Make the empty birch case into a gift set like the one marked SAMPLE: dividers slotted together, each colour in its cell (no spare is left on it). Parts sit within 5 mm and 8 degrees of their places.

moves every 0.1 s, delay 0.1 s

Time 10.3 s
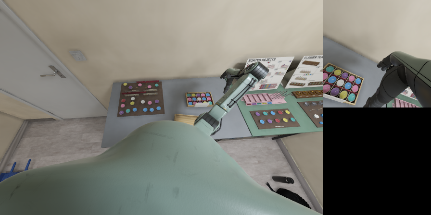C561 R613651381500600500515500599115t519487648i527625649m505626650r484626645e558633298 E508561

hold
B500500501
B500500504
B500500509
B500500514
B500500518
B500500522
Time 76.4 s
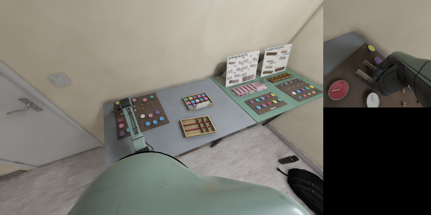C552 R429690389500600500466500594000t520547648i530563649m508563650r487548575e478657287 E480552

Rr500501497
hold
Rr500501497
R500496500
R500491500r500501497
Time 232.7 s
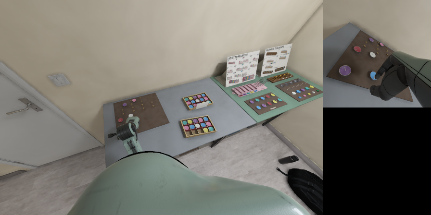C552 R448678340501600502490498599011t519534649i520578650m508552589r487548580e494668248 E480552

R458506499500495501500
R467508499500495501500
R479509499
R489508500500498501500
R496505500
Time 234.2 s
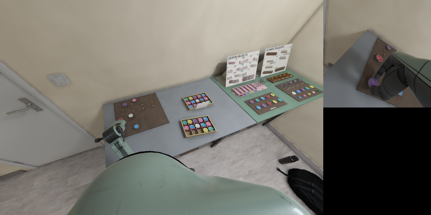C552 R427688339499600501480499598011t519534649i520578650m508552589r487548580e490668252 E480552

Rt500503500i500496500
Rt500505500i501494500
Ri501494500
Rt500505500i501493500
Rt500504500i500494500
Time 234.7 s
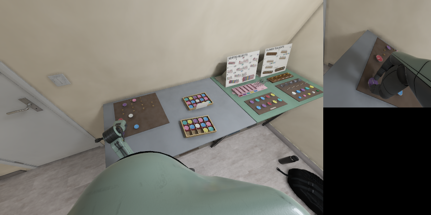C552 R427688339499600501480499598005t519539649i521573651m508552589r487548580e490668252 E480552

Rt501500500i500498499
Rt501504499i501495498r500501499
R500501499500500500500t501508498i502491497m500500497r500500497
Rt501511497i502488497m500500496r500500496
hold
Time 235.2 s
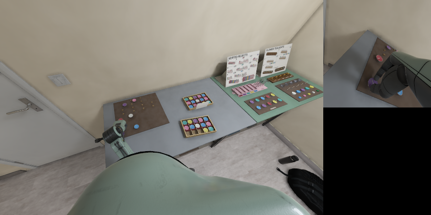C552 R427688339499600501480499598004t519539649i522571651m508553588r487548578e490668252 E480552

Rm500500496r500500496
Ri502489496m500500496
Rm500500496r500500497
Rm500500496r500501497
hold
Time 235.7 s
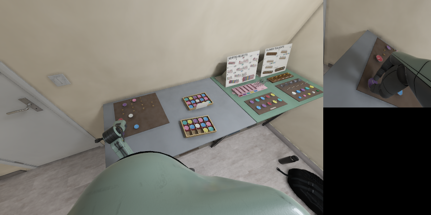C552 R426688339499600501480499598004t519539649i522571651m508553582r487548573e490668252 E480552

Rm500500496r500501497
hold
R500498500m500501497r500501497
R500494500
R502487501
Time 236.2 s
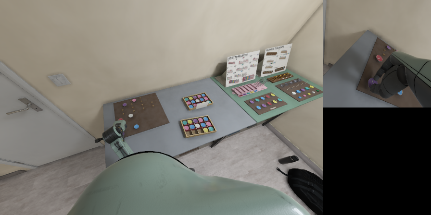C552 R427688339499600501480499598004t519539649i522571651m508553577r487550569e490668252 E480552

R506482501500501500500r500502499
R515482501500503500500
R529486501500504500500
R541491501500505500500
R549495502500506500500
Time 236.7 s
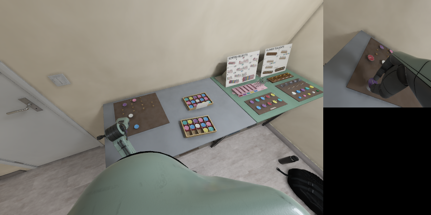C552 R436679339499600501484498599004t519539649i522571651m508554576r487552567e491668252 E480552

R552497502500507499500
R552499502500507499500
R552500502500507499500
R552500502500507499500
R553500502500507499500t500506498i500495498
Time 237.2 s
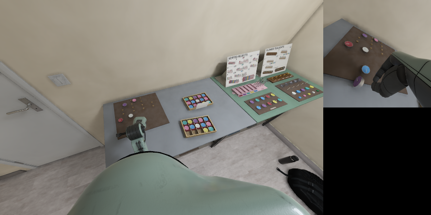C552 R465678340499600501497499600000t520546647i523563648m508554576r487552567e497668243 E480552

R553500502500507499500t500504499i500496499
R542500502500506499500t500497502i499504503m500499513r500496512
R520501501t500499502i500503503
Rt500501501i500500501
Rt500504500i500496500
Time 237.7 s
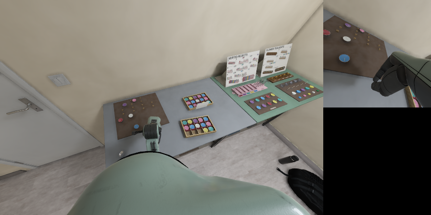C552 R485678341499600501506499600000t520545649i522566651m508552588r487548578e497668238 E480552

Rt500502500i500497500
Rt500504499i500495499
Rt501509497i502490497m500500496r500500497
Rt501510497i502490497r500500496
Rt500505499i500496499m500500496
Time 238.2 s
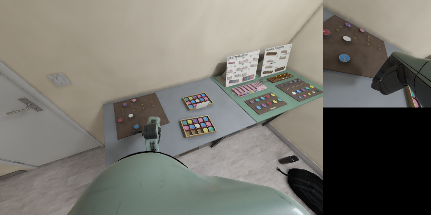C552 R485678341499600501506499600000t520547649i523562650m508553587r487548578e497668238 E480552

R500499500t500504499i500498499r500500498
R500498500t500498499i499504500m500500501r500500501
R500496500t500491500i498515502m500500504r500500503
R500495500t500488499i498518500m500500505r500500504
R500495500t500490500
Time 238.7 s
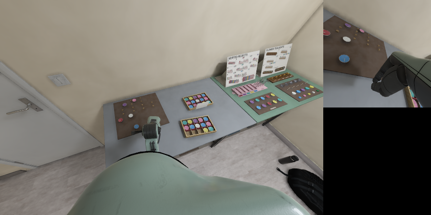C552 R485677341499600501506499600000t519542649i522566651m508553587r487548577e497668238 E480552

R500495500
R500496500
hold
hold
hold
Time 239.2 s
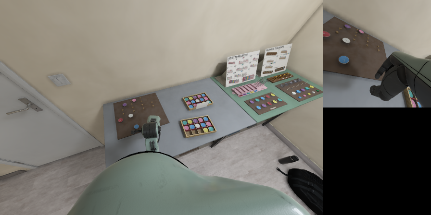C552 R485675341499600501506499600013t519534649i521579650m508553590r487548579e497668240 E480552

hold
hold
hold
hold
hold
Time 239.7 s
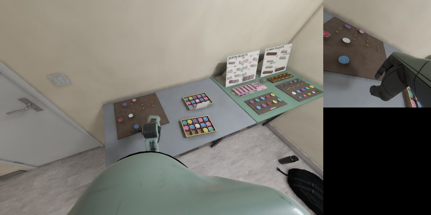C552 R485675341499600501506499600013t519534649i521579650m508553590r487548579e497668240 E480552

hold
Rt500501500
hold
hold
hold
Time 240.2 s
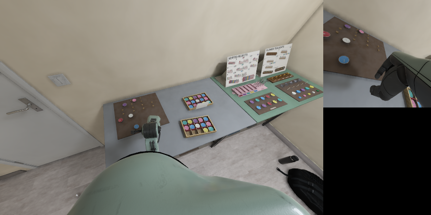C552 R485675341499600501506499600012t519535649i521579650m508553590r487548579e497668240 E480552

hold
hold
hold
hold
hold
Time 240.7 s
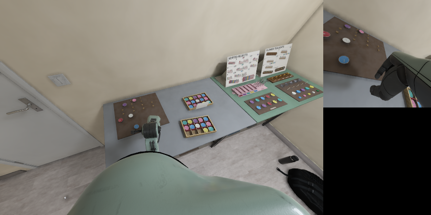C552 R485675341499600501506499600012t519535649i521579650m508553590r487548579e497668240 E480552

hold
hold
hold
hold
hold
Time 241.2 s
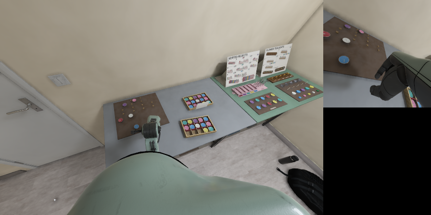C552 R485675341499600501506499600012t519535649i521579650m508553590r487548579e497668240 E480552

hold
hold
hold
hold
hold
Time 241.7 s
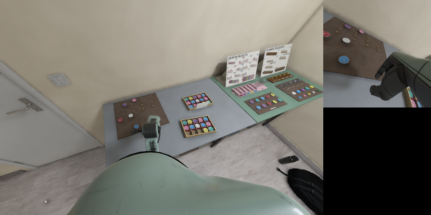C552 R485675341499600501506499600012t519535649i521579650m508553590r487548579e497668240 E480552

hold
hold
hold
hold
hold
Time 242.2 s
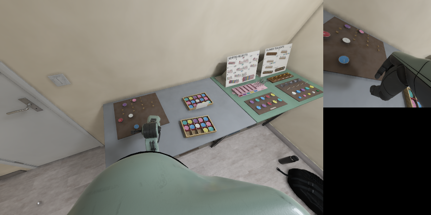C552 R485675341499600501506499600012t519535649i521579650m508553590r487548579e497668240 E480552

hold
hold
hold
hold
hold
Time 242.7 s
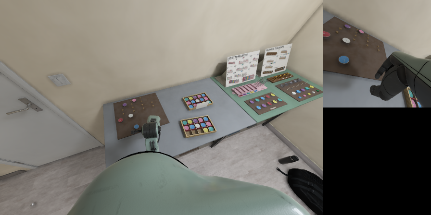C552 R485675341499600501506499600012t519535649i521579650m508553590r487548579e497668240 E480552

hold
hold
hold
hold
hold
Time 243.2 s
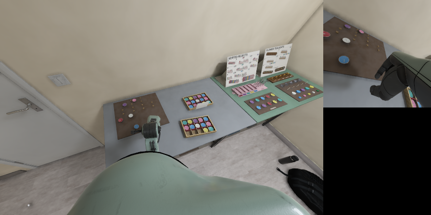C552 R485675341499600501506499600012t519535649i521579650m508553590r487548579e497668240 E480552

hold
hold
hold
hold
hold
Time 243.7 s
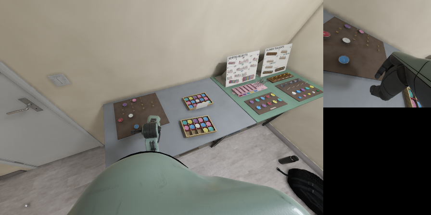C552 R485675341499600501506499600012t519535649i521579650m508553590r487548579e497668240 E480552

hold
hold
hold
hold
R497500506
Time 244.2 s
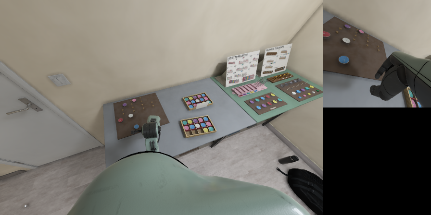C552 R485675341499600501506499600012t519535649i521579650m508553590r487548579e497668240 E480552

R492500513
R486501524
R480501533
R476501541
R473501546500499500500
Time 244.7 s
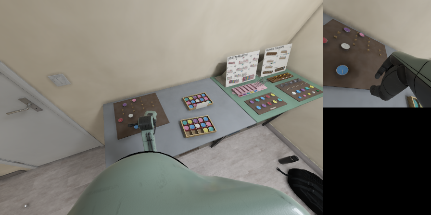C552 R477676353500600501506499600012t519535649i521579650m508553590r487548579e495668251 E480552

R472501548
R472500548
R472500547
R472501547
R472501548502499500500
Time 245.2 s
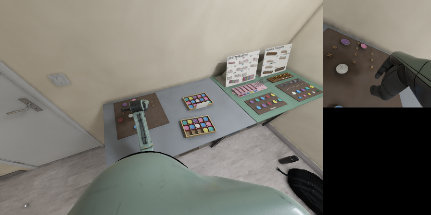C552 R462677379500600500506500600012t519535649i521579650m508553590r487548579e487663275 E480552

R472501548
R472501548
R472502547
R473503545
R475504543
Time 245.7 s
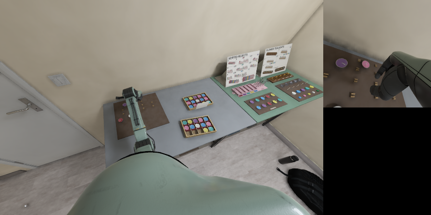C552 R447678406500600500505500600012t519535649i521579650m508553590r487548579e478652297 E480552

R478506538
R482508532502499501500
R488509521
R493509512
R497506505
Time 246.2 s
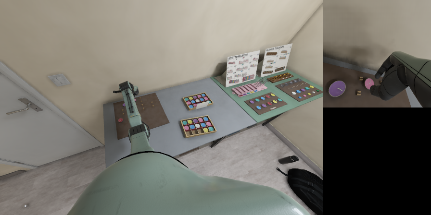C552 R437682423500600501504499600012t519535649i521579650m508553590r487548579e471638312 E480552

hold
hold
R501508500
R501514500
R501514500501501499500
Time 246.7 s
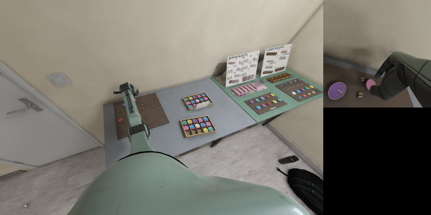C552 R436685423500600501504499600012t519535649i521579650m508553590r487548579e470638313 E480552

R501509500
R500505500500500500500
hold
R500500500
Rt500501500
Rt500504500i500497500
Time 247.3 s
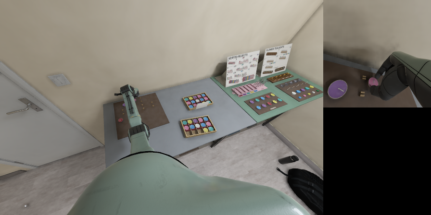C552 R437688424500600502504498600012t519535649i521579650m508553590r487548579e470638312 E480552

hold
Rt500504500i500497500
Rt500504500i500496500
Rt500504500i500496500
Rt500504500i500501500
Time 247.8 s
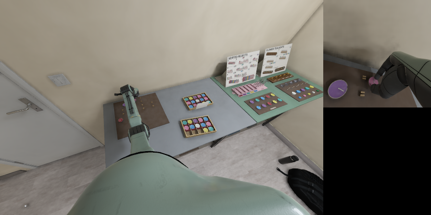C552 R437688424500600502504498600005t519540649i521575650m508553590r487548579e471638312 E480552

Rt500504500i500501500
Rt500501499i500497499
Rt501504498i501492498m500500498r500500499
Rt501507497i502488497m500499496r500500496
Rt501510497i502488497
Rm500500496r500500496
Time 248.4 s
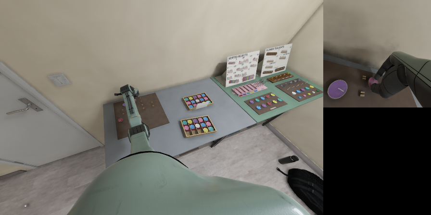C552 R437688424500600502504498600004t519541648i521574650m508553588r487548578e471638312 E480552

Rm500500496r500500497
Rm500500496r500500497
Rm500500496r500501497
Rm500500496r500501497
hold
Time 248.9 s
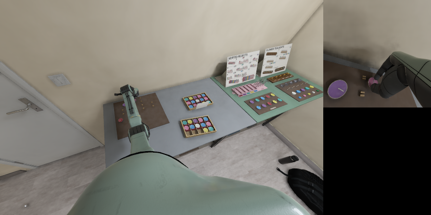C552 R437688424500600502504498600003t519541648i521574650m508552582r487548572e471638312 E480552

Rm500500496r500501497
R500500500
R500496500
R501490500m500502498r500502499
R503484498
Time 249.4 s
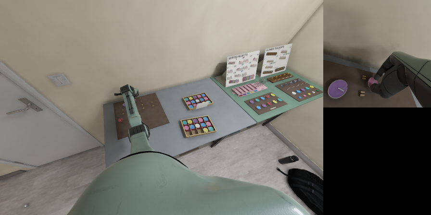C552 R437688423500600502504498600003t519540648i521574650m509553577r487550569e471638312 E480552

R509481495500501500500
R520484488500502500500
R531489480500503500500
R540494475499504500500
R544496473499504500500
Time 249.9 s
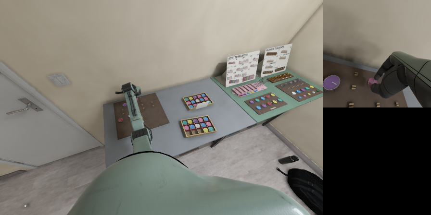C552 R447679417500600503508497600004t519540648i521574650m509555575r487552568e477646304 E480552

R545498472499504500500
R545500471499505500500
R545500471499505499500
R545500471499504499500
R546501471499504500500
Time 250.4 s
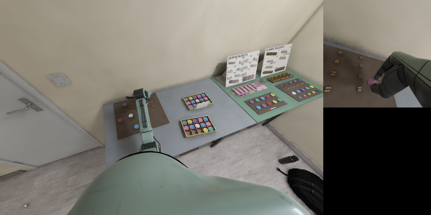C552 R469678402500600503516497599004t519540648i521574650m509555575r487552568e486655293 E480552

R546501471499504500500
R546500472499504499500
R545501472499505499500
R545501472499505500500
R546500471499504500500
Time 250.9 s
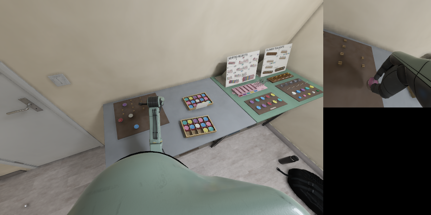C552 R494678386500600503523497597004t519540648i521574650m509555575r487552568e495662279 E480552

R546500471499504499500
R545501471499504499500
R545501472499504500500
R545500472499505500500
R545500472500505499500
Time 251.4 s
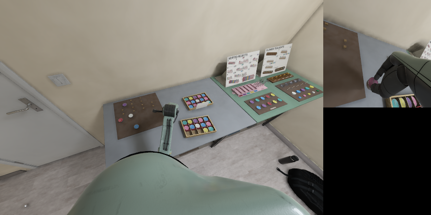C552 R520678370500600502531498595004t519540648i521574650m509555575r487552568e501666266 E480552

R545500471500504499500
R545500471499504499500
R545501472499505499500
R544501472499505500500
R542501473499504500500
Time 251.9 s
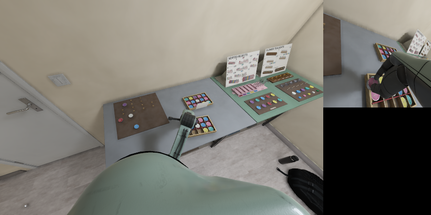C552 R545678354500600502539498592004t519541648i521574650m509555575r487552568e504667258 E480552

R536502477500503499500
R529503482500503499500
R520503488
R512502493499501499500
R506501496
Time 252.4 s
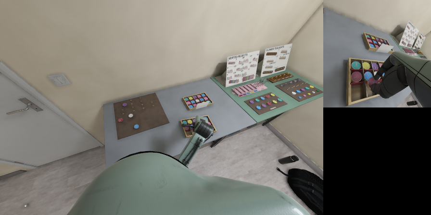C552 R563680343500600502544498590004t519541648i521574650m509555575r487552568e506667256 E480552

hold
hold
R499500501
R499501501500501500500
R499504500
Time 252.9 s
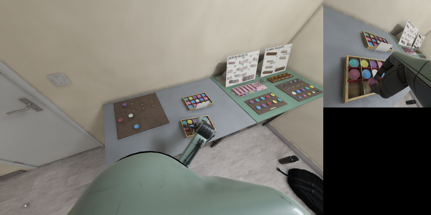C552 R564680342501600501544498590004t519541648i521574650m509555575r487552568e506667256 E480552

R499507500
R499511500
R500514499
R500513499
R500510500
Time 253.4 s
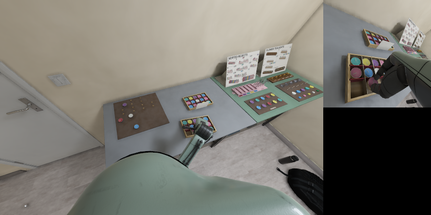C552 R564685342501600501545498589004t519541648i521574650m509555575r487552568e505667254 E480552

R500506500t501507498i501492498m500498503r500499502
R500503500t501501499i500498499m500499504r500499506
Rt501497500i500502500m500497510r500496509
Rm499499511r500497508
Rt500497500i499503500r500499506
